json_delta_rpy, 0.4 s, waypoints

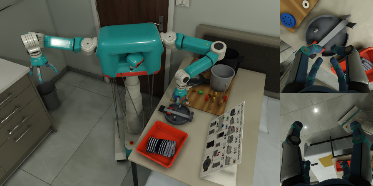R 321 -495 450, 0 0 -100, 0 100 0, 126, tips 0 -73 123, 72 0 123, 0 72 123, -72 0 123. L 338 302 146, 0 0 -100, 49 87 0, 31, tips 0 22 123, 21 0 123, 0 -22 123, -22 0 123. Base. Camera 1357 -8 1239, -72 3 -70, 8 100 -3

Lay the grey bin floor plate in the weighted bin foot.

{"right": {"position": {"x": -0.5, "y": 0.2, "z": 0.1}, "rotation": {"roll": 0.0, "pitch": -0.1, "yaw": 0.0}, "index": {"index_x": -0.1, "index_y": 0.0, "index_z": 0.0}, "ring": {"ring_x": 0.1, "ring_y": 0.0, "ring_z": 0.0}}, "left": {"position": {"x": 0.6, "y": 37.3, "z": 22.4}, "rotation": {"roll": 0.0, "pitch": 0.2, "yaw": -0.1}, "thumb": {"thumb_x": 0.0, "thumb_y": -0.2, "thumb_z": 0.0}, "index": {"index_x": 0.3, "index_y": 0.0, "index_z": 0.1}, "middle": {"middle_x": 0.0, "middle_y": 0.1, "middle_z": 0.0}, "ring": {"ring_x": -0.1, "ring_y": 0.0, "ring_z": 0.0}}, "base": {"forward": -0.2, "left": 0.0, "turn_left": 0.0}}
